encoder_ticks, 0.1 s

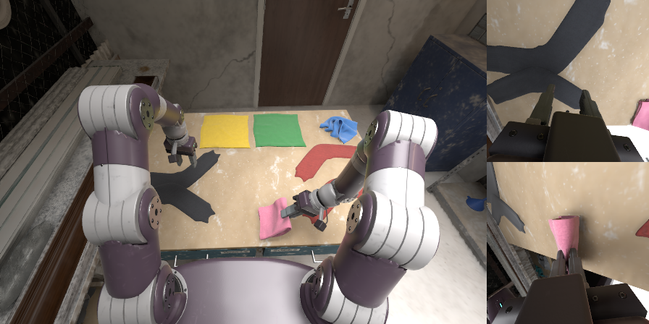R joints 22 28 36 111 63 42 -83, 331 -154 890, -1 64 -77, 0 -77 -64, 9. L joints 3 39 -2 99 0 43 -13, 498 211 980, 1 0 -100, -17 -99 0, 46. Torso joints 729. Base. Head 0 52. Camera 18 0 1598, 62 0 -79, 0 -100 0
2294,2371,2455,3310,2761,2523,1103,9,2081,2496,2030,3176,2049,2533,1904,46,729,0,0,2048,2048,2639

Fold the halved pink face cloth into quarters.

2309,2391,2456,3293,2751,2528,1097,5,2081,2496,2030,3176,2049,2533,1904,46,729,0,0,2048,2047,2639
